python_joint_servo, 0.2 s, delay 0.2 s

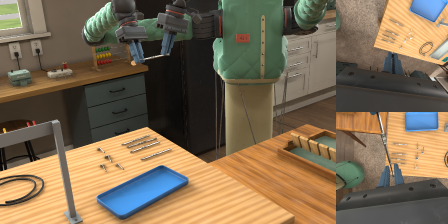R joints 84 77 -64 116 -82 82 -20, 692 -437 1097, 34 29 -89, 84 -53 15, 13. L joints 116 1 -100 80 113 -68 -49, 753 -326 1136, 14 -28 -95, 79 -54 28, 5. Torso joints 578. Camera 2005 -106 1402, -92 -17 -36, -15 99 -6
right.servo_j([1.467, 1.348, -1.120, 2.020, -1.434, 1.427, -0.357])
right.gripper.move(0.013)
left.servo_j([2.025, 0.019, -1.741, 1.403, 1.964, -1.180, -0.849])
left.gripper.move(0.005)
torso.move(0.578)

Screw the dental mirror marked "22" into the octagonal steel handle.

right.servo_j([1.412, 1.428, -1.147, 2.292, -2.118, 1.241, -0.103])
left.servo_j([1.969, -0.112, -1.727, 1.099, 2.217, -1.566, -0.865])
left.gripper.move(0.000)
